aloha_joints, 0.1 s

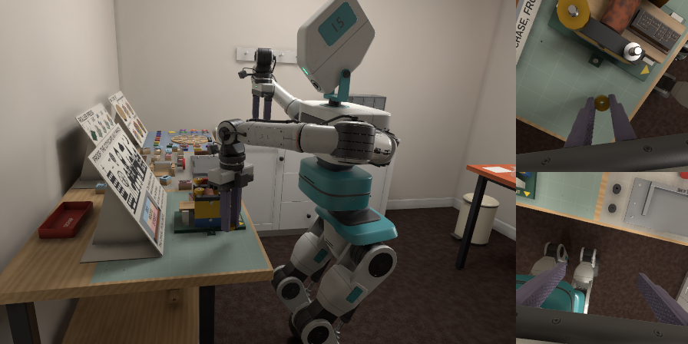R joints 138 57 -90 125 -44 106 -105, 261 -217 1082, 0 0 -100, 0 -100 0, 128. L joints 108 45 -107 98 103 -85 -5, 477 225 895, 0 0 -100, -83 -56 0, 25. Torso joints 283. Base. Camera 676 1054 1327, -30 -90 -31, -95 29 5
[1.893, 0.778, -1.859, 1.712, 1.791, -1.484, -0.092, 0.19, 2.405, 0.989, -1.570, 2.188, -0.771, 1.842, -1.825, 1.00, 0.283, 0.000, 0.000, 0.000]

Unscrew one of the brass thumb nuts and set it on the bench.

[1.859, 0.780, -1.869, 1.717, 1.764, -1.453, -0.085, 0.00, 2.405, 0.988, -1.570, 2.187, -0.772, 1.842, -1.825, 1.00, 0.283, 0.000, 0.000, 0.000]
